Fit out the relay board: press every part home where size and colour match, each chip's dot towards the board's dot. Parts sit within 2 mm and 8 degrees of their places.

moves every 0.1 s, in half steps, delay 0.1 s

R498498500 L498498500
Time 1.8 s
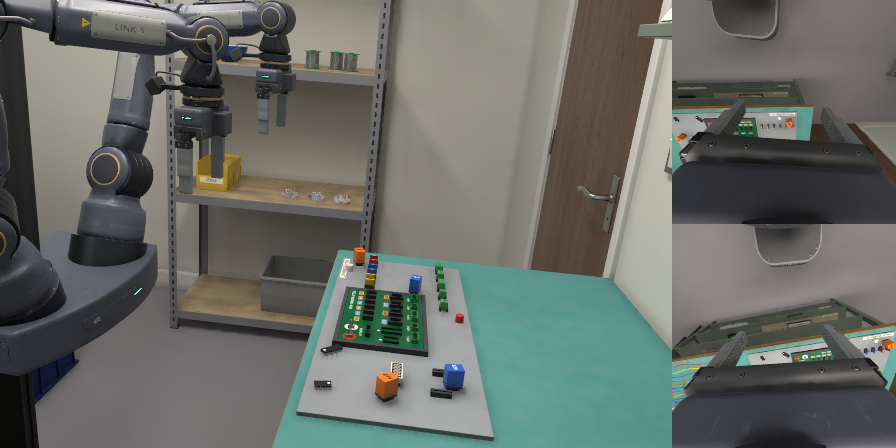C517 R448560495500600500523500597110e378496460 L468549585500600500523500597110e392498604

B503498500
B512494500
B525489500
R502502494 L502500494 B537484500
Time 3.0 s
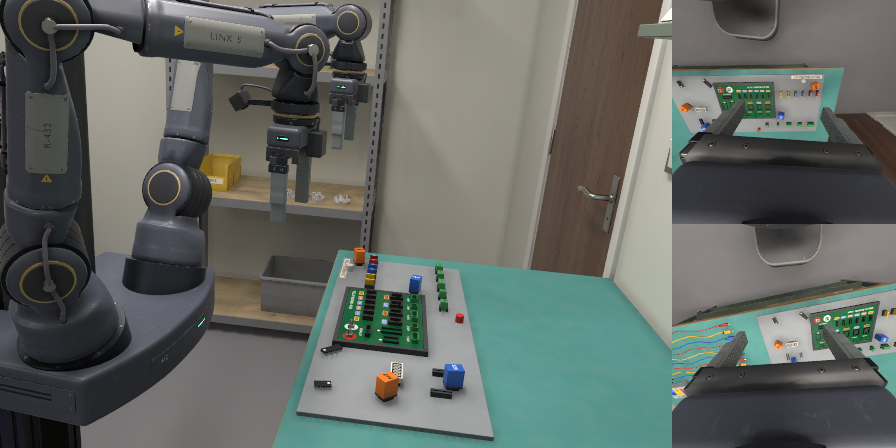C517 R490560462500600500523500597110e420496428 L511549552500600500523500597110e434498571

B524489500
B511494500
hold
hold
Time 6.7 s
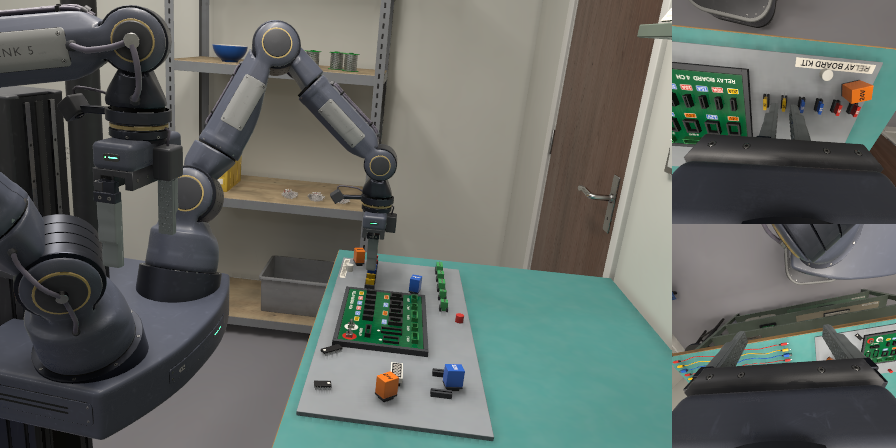C517 R446560417500600500523500597110e370513402 L527617556500600500513500599016e470505564

L500528500
L500522500
L498512500
hold
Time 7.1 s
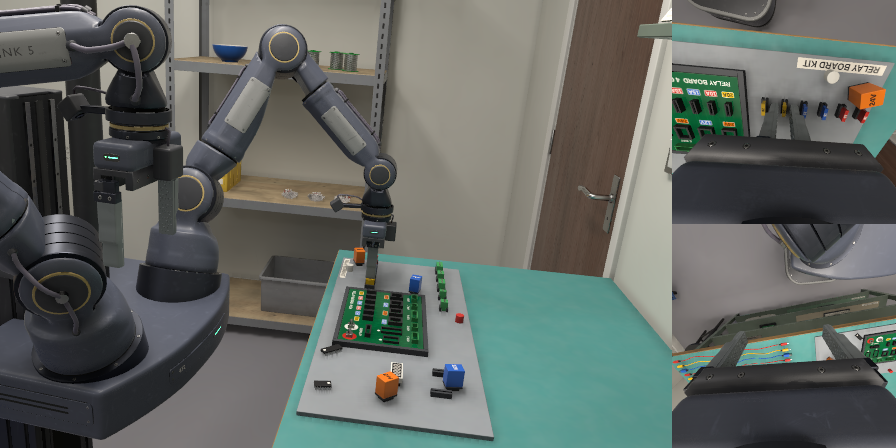C517 R446560417500600500523500597110e370513402 L527622556500600500513500599016e474507563

hold
L498498500500500500484
hold
hold
hold
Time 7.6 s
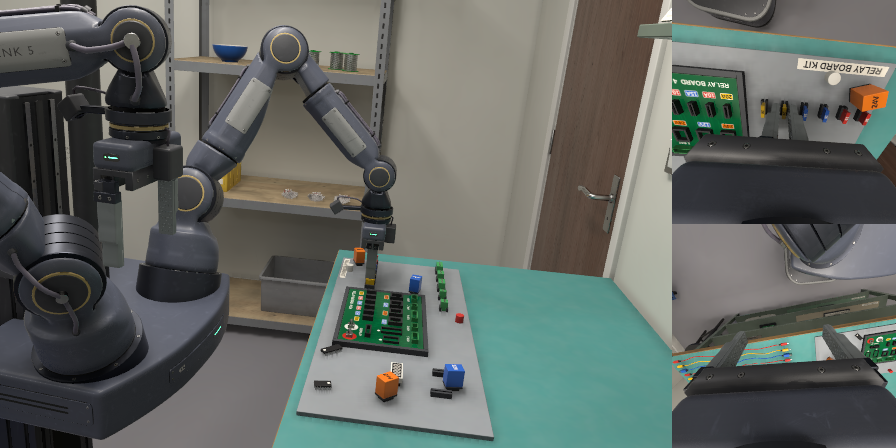C517 R446560417500600500523500597110e370513402 L527622556500600500513500599005e474507563

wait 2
L498496500
L498478500
L498462494
L498458460
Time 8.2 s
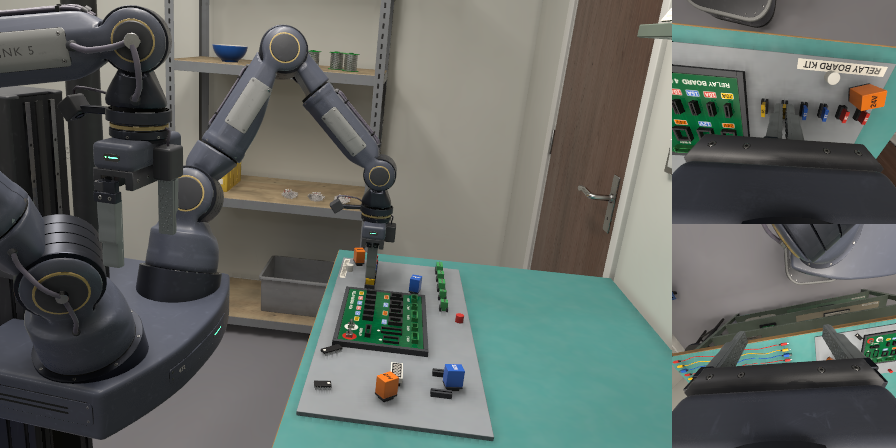C517 R446560417500600500523500597110e370513402 L527620556500600500513500599004e471506563

L493466424
R498500500 L493482404
L493498408
L493510440
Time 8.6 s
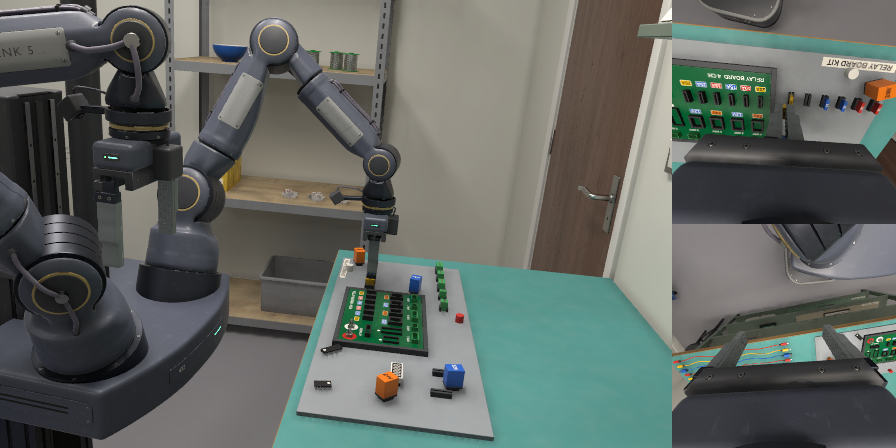C517 R446560417500600500523500597110e370513402 L527614543500600500513500599004e470504560

L496512476
L498508500
hold
hold
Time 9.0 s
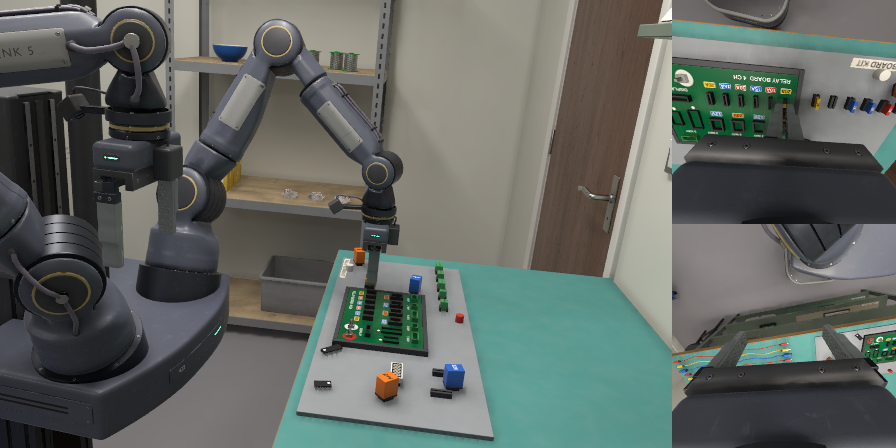C517 R446560417500600500523500597110e370513402 L526616536500600500513500599004e473505557

hold
L498504500
L500510502
L500518502
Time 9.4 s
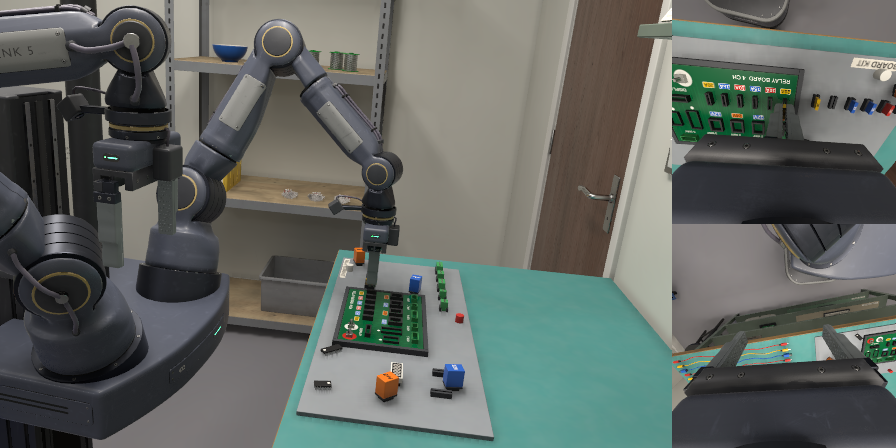C517 R446560417500600500523500597110e370514402 L526617535500600500513500599004e473505557

L498522502
L496530500
L498536500
L498530500
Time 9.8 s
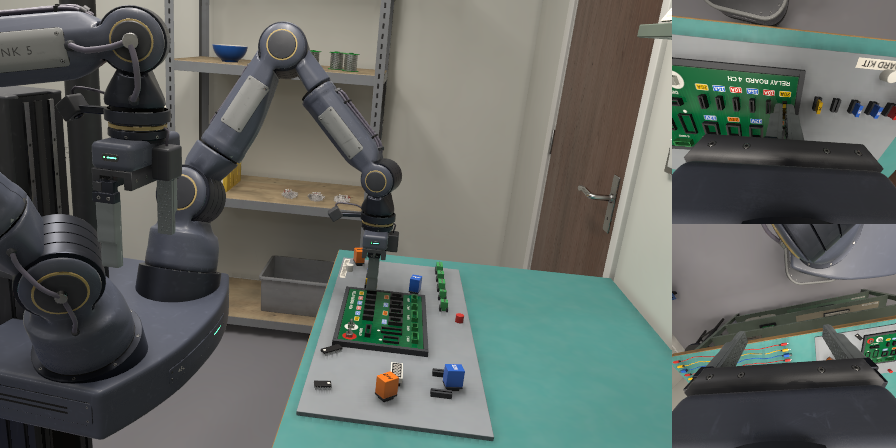C517 R446560417500600500523500597110e370513402 L527620536500600500513500599004e476506556

L498528500
L496516500
L496502500
L496498500
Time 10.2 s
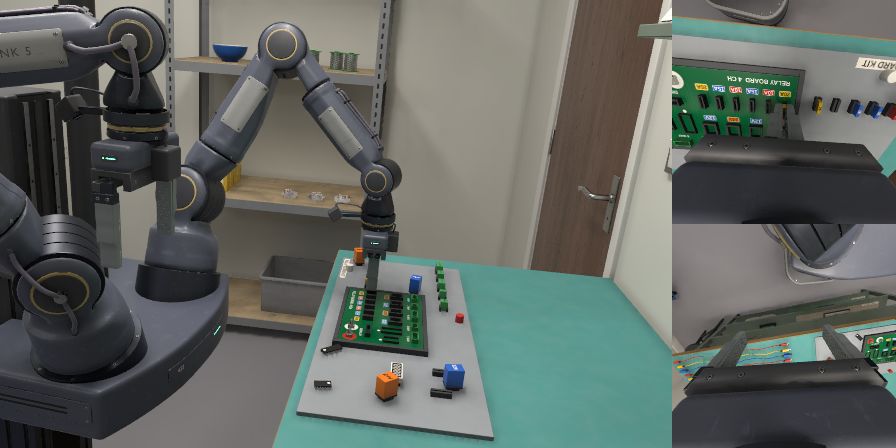C517 R446560417500600500523500597110e370514402 L527620536500600500513500599004e475506556

hold
L498498500
hold
L498498500500500500512
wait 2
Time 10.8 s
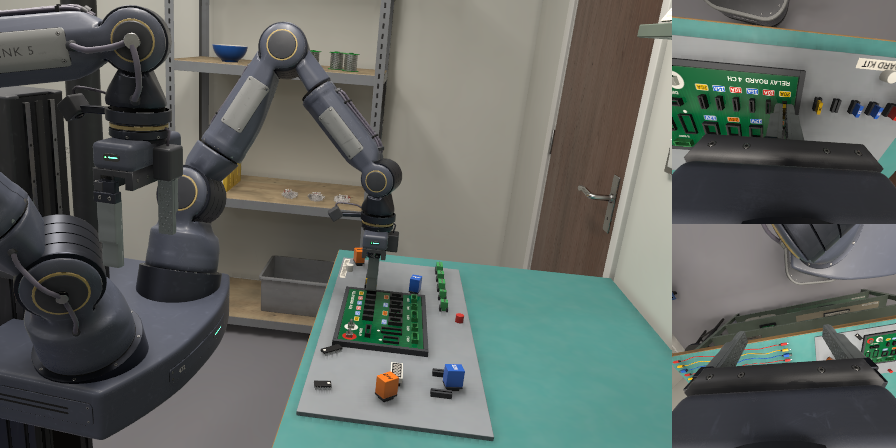C517 R446560417500600500523500597110e370514402 L526620536500600500513500599004e475506556

hold
hold
hold
L500496502
L498484502
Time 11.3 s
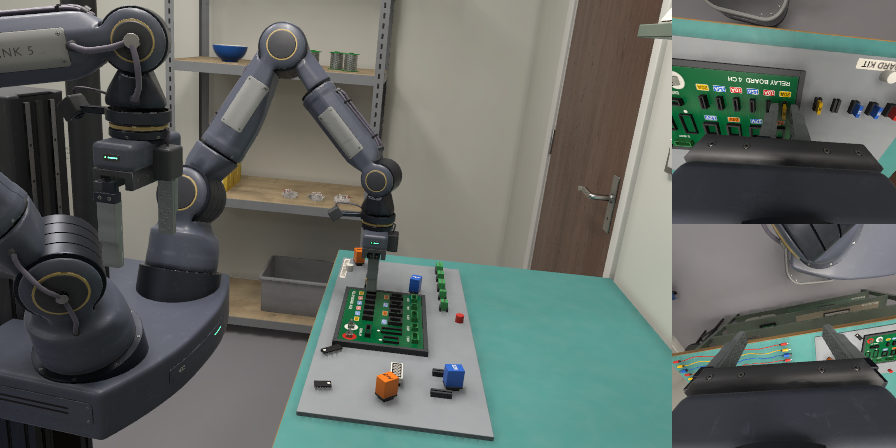C517 R446560417500600500523500597110e370513402 L526620536500600500513500599016e475506556

L498472504
L500470516
L502476534
L507486564
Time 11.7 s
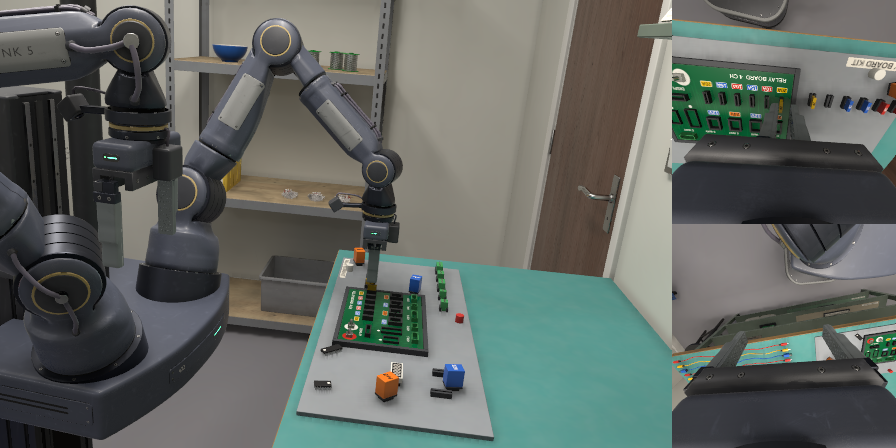C517 R446560417500600500523500597110e370513402 L527615538500600500513500599016e472504557

L509496588
L511500602
L509500602
L509500604
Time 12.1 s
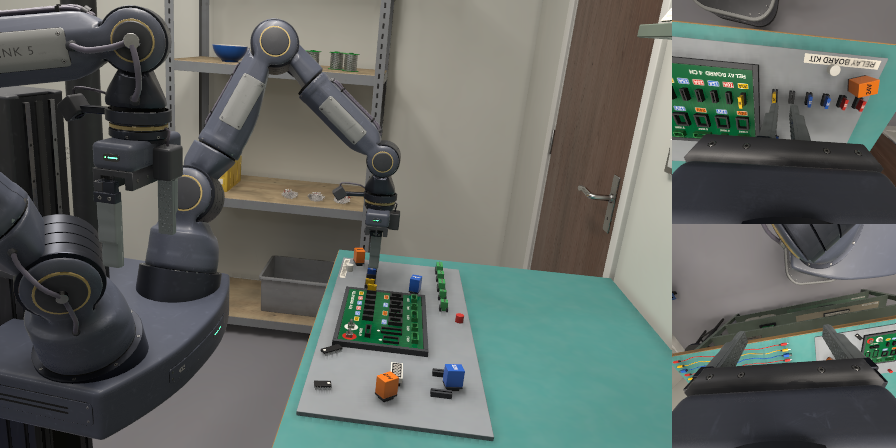C517 R446560417500600500523500597110e370514402 L529614559500600499513501599016e469505564

L509500600
L511502604
L511506598
L507512576
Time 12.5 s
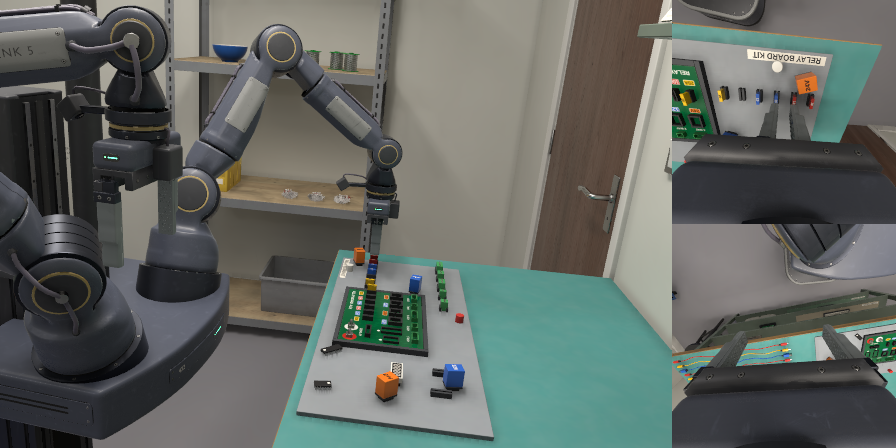C517 R446560417500600500523500597110e370514402 L531615580500600499513501599016e471508569

L502512548
L500508524
L500502508
hold
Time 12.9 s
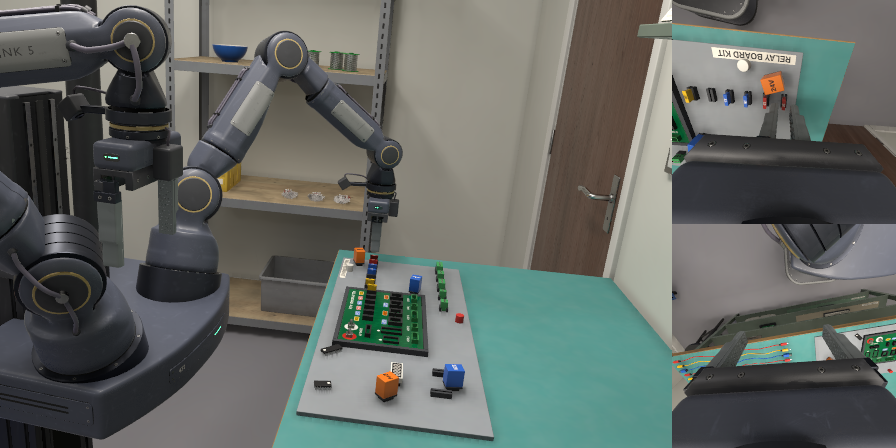C517 R446560417500600500523500597110e370514402 L532617586500600500513500599016e472509571

hold
L498512498
L498526498
L498528500
L498522500
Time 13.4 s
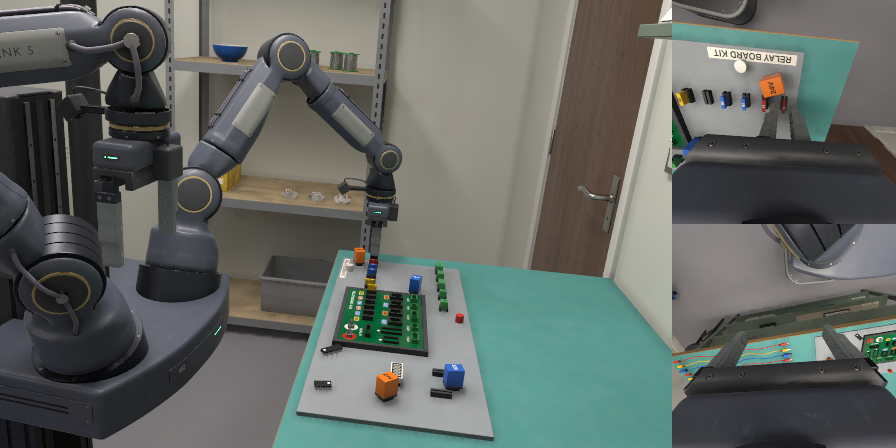C517 R446560417500600500523500597110e370514402 L532621586500600500513500599016e474511571

L498512500
hold
hold
hold
L498498500500500500484
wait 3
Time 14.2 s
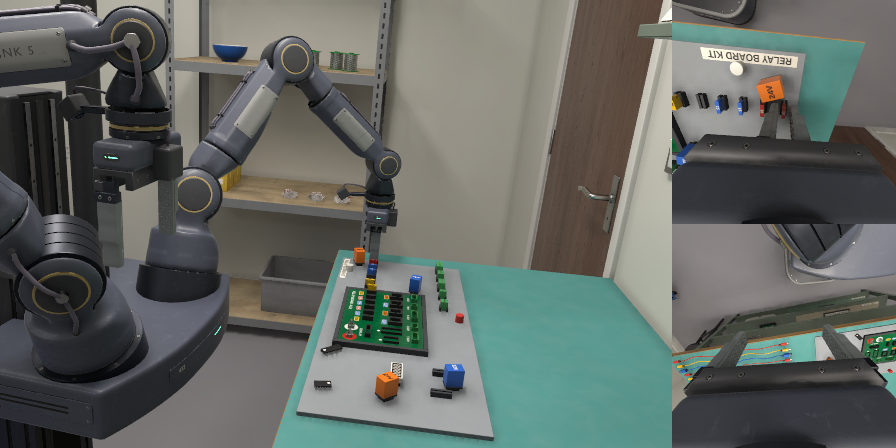C517 R446560417500600500523500597110e370513402 L531623586500600500513500599016e475511572

hold
hold
hold
hold
L498488498
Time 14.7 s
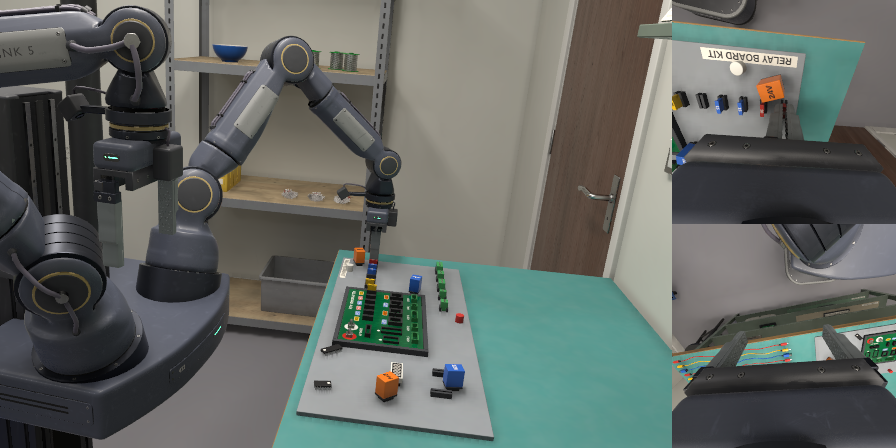C517 R446560417500600500523500597110e370513402 L531623586500600500513500599004e475511572

L498468496
L498454480
L496450456
L491462430
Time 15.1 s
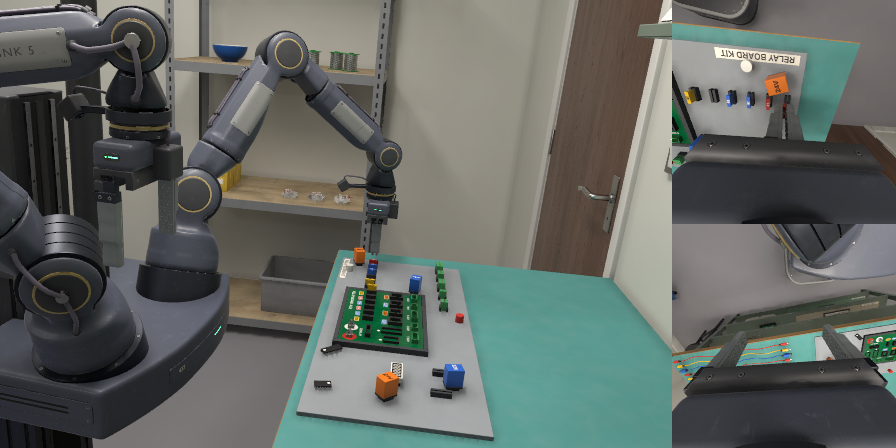C517 R446560417500600500523500597110e370513402 L531615582500600500512500599004e471508569

L487482414
L487496406
L489498402500500500500
L489498400
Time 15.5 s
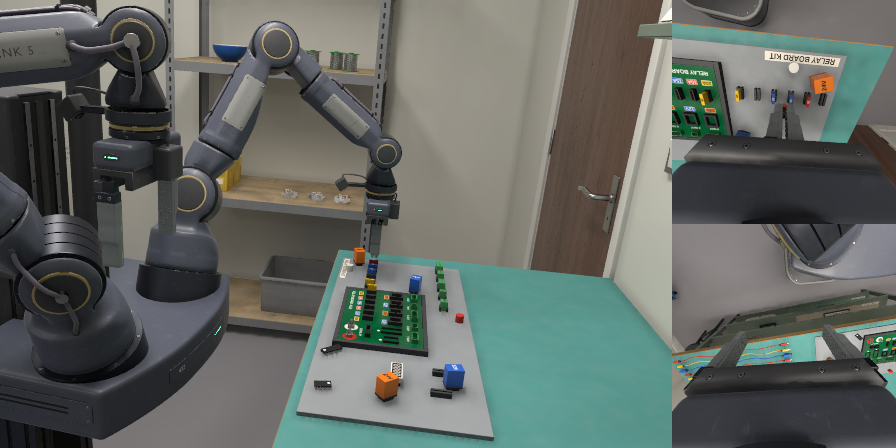C517 R446560417500600500523500597110e370513402 L529613563500600500513500599004e468505565

L489500400
L487500402
L487500402
L487502408
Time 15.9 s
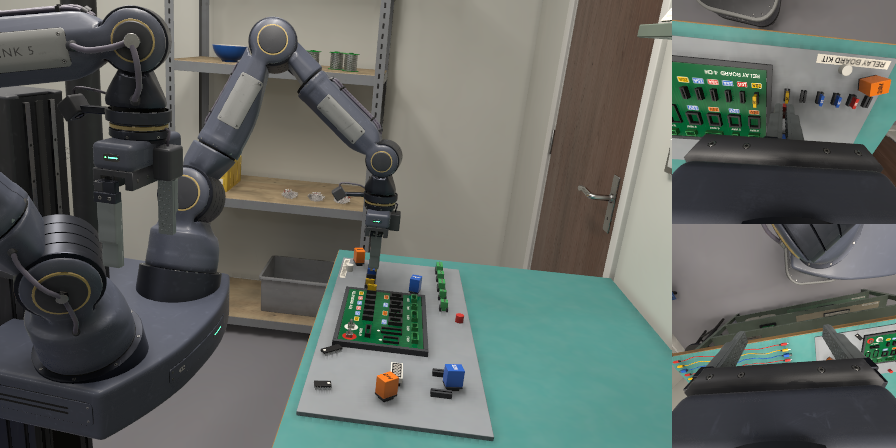C517 R446560417500600500523500597110e370513402 L527613542500600500512500599004e470504559

L489506420
L493512442
L496520472
L498518492
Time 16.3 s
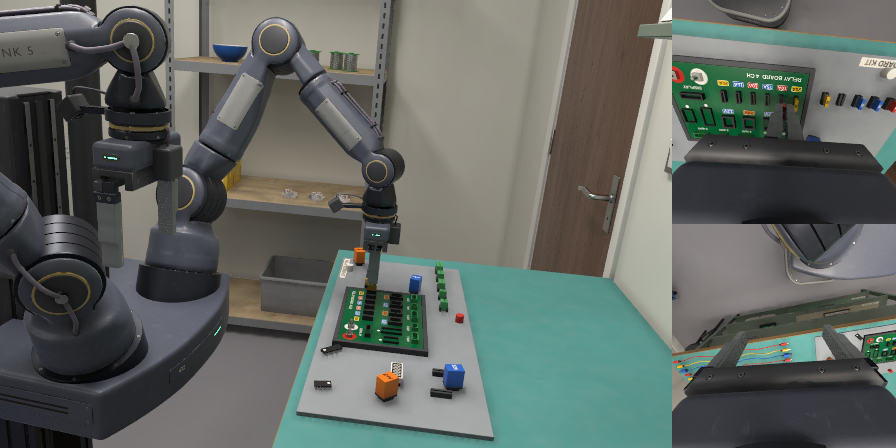C517 R446560417500600500523500597110e370513402 L526615530500600500513500599004e472504555

hold
hold
hold
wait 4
L498504502
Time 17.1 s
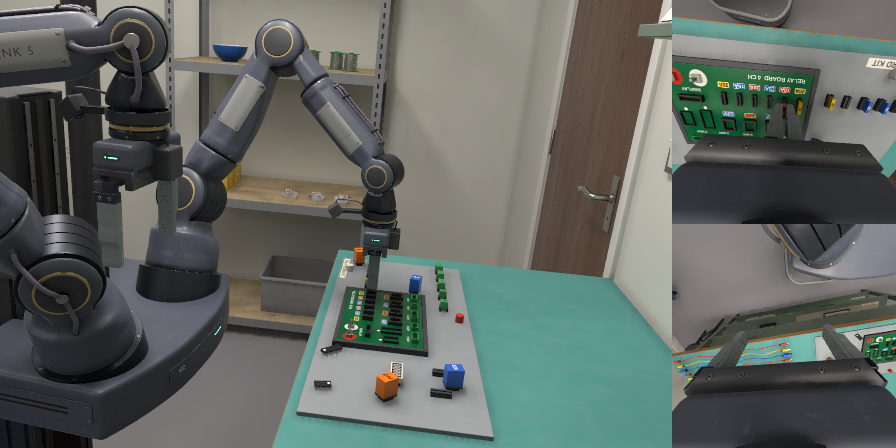C517 R446560417500600500523500597110e370514402 L526616530500600500513500599004e474505554

L498512502
L498518502
L498522500
L498528500
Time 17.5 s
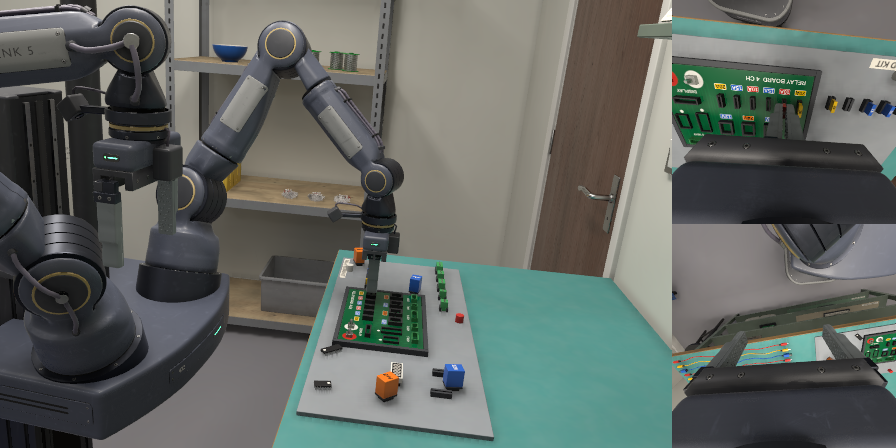C517 R446560417500600500523500597110e370513402 L526619530500600500513500599004e475505554

L498538500
L498534502
L498530502
L498516502
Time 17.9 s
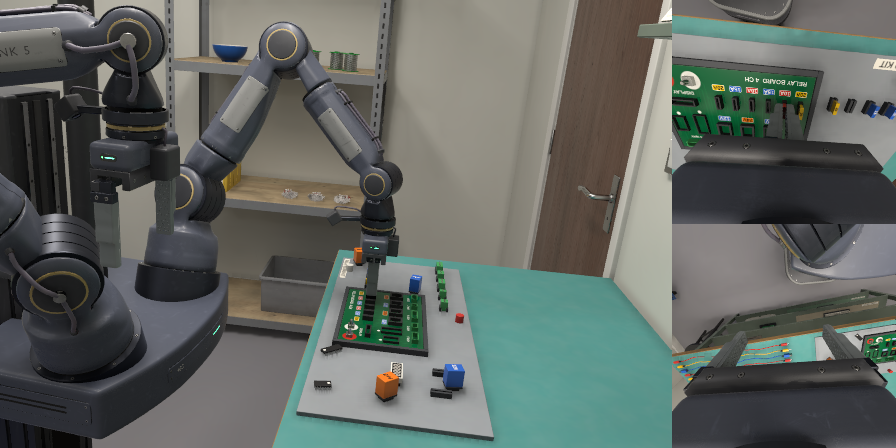C517 R445560417500600500523500597110e370513402 L526620530501600500512500599004e477506553

L498502502
L498500502
hold
hold
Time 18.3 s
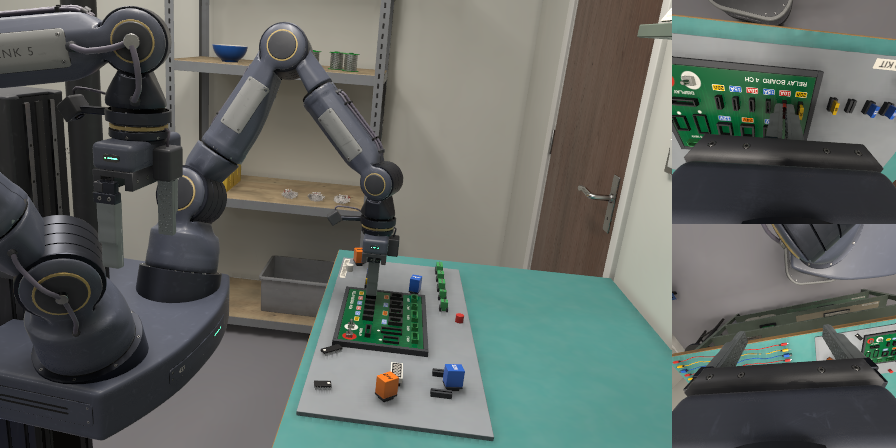C517 R446560417500600500523500597110e370514402 L526620530500600500513500599004e476506554

hold
L498498500500500500512
hold
hold
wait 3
